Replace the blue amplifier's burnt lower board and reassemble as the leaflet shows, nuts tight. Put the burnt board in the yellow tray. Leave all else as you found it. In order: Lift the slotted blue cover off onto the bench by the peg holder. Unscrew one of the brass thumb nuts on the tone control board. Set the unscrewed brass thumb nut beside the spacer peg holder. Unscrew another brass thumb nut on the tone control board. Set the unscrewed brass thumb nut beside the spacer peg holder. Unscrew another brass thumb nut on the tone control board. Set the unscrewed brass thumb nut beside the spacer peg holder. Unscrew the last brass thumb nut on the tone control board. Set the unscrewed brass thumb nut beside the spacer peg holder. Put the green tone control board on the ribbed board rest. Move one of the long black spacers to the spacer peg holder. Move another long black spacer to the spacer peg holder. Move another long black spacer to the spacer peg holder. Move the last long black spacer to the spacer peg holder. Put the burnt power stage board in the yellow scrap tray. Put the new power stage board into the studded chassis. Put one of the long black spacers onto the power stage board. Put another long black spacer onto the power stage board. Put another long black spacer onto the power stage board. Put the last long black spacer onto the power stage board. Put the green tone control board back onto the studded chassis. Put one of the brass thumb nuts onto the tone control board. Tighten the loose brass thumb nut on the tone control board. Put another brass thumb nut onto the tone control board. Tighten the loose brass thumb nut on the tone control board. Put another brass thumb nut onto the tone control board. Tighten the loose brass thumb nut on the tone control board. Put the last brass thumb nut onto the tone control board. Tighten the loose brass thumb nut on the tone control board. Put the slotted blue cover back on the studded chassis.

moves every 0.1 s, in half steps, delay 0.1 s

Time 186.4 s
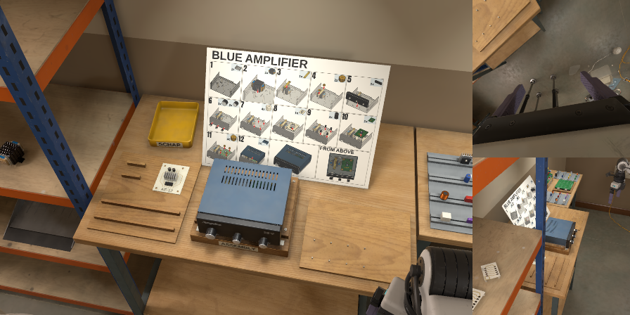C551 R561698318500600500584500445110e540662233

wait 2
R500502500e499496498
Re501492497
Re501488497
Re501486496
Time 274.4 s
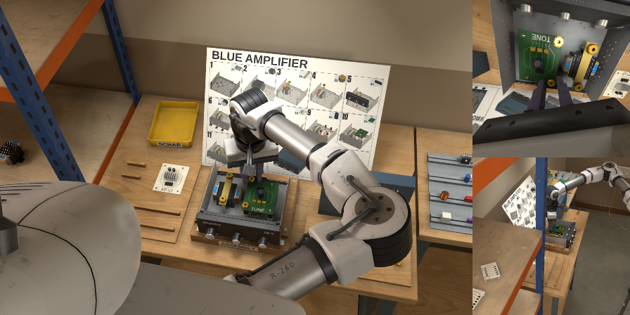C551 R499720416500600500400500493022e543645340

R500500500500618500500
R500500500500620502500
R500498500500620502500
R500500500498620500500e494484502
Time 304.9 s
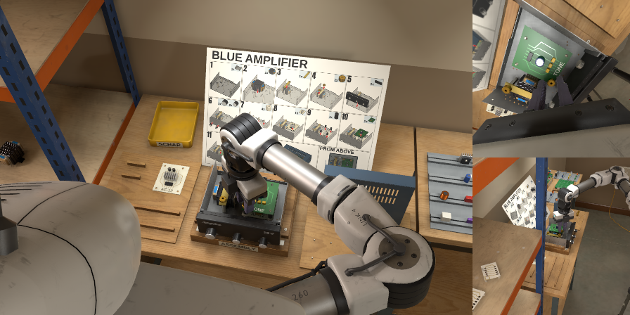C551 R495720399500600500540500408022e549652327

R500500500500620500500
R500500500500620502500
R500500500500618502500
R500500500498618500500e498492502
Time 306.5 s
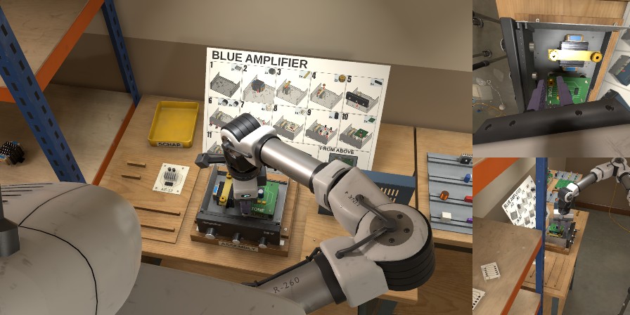C551 R495720399500600500505500600022e546637328

hold
R502500500500464500500e506514498
R502500500500408500500
R502500500500384500500
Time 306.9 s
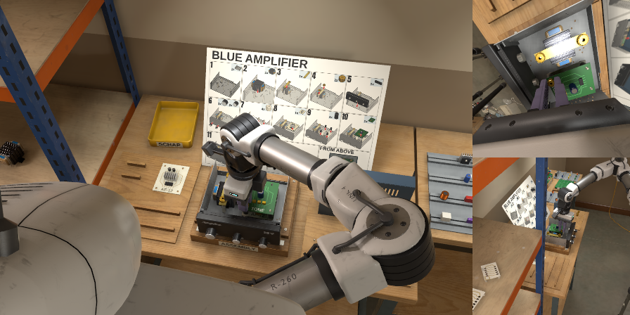C551 R495720399500600500527500596014e545636328

R500500500500380500500
R500500500502380500500
R500500500502382500500
R500500500502382500500
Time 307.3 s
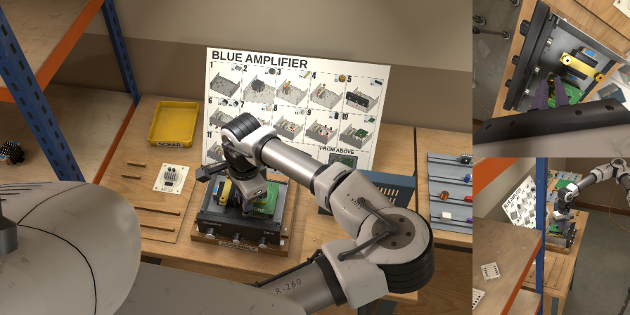C551 R495720399500600499443500582014e547641328

R500500502502380500500
R500500502502380500500e506524496
R500500502502380500500
R500500502502380500500
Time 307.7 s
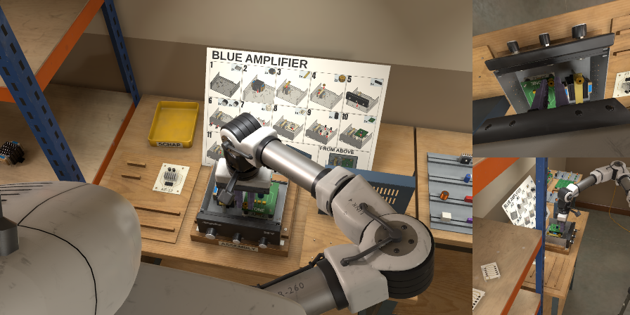C551 R495720399500600499400500507013e548645328

R500500502502382500500
R500500502502382500500
R500500502500380500500
R498500502500380500500
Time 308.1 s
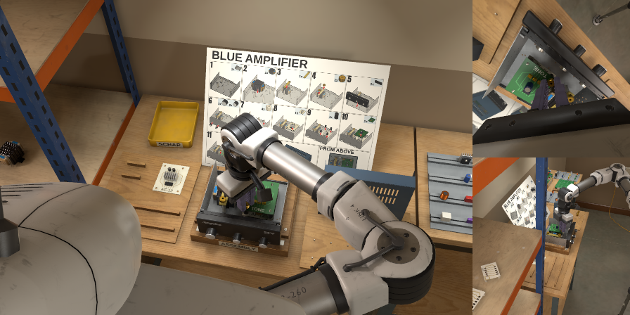C551 R495720399500600500432500426013e549648327

R498500500502380500500
R498500500502380500500
R498500500500380500500
R498500500500382500500
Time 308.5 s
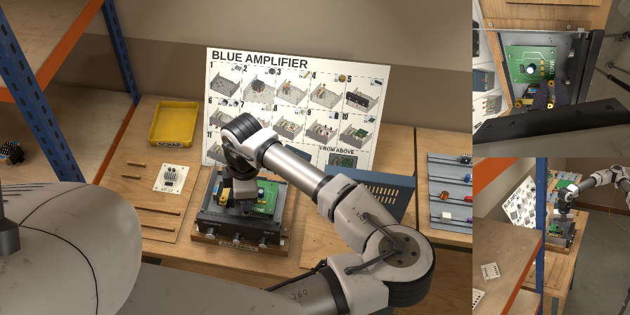C551 R495720399500600500505500400013e549651327

R498500500500382500500
R498500500500380500500e502516500
R500500500500380500500
R500500498500380500500
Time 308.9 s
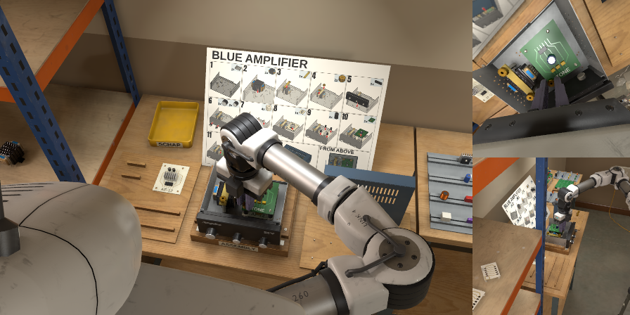C551 R495720399500600500581500441013e549653327

R500500498500388500510
R500500498500424500509
R500500500500462500500
R500500500500486500500
